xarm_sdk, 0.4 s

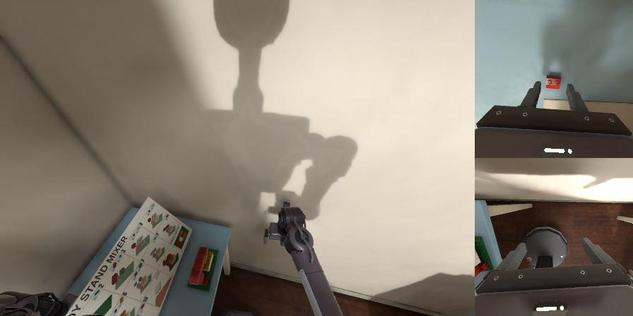R 421 -139 147, 0 0 -100, 0 -100 0, 110. L 119 568 47, 0 -1 -100, 99 -13 0, 49. Base. Camera 136 12 872, 73 7 -68, 10 -99 0
right.set_servo_cartesian([420.7, -138.8, 147.5, 179.9, 0.1, 0.0])
right.set_gripper_position(850)
left.set_servo_cartesian([118.9, 568.1, 47.5, -179.8, 0.3, 82.8])
left.set_gripper_position(382)
base.move(0.0, 0.0, 0.0)

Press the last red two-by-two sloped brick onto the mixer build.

right.set_servo_cartesian([420.8, -138.8, 147.5, 180.0, 0.1, 0.0])
left.set_servo_cartesian([117.7, 567.5, 46.1, -180.0, 0.0, 82.8])
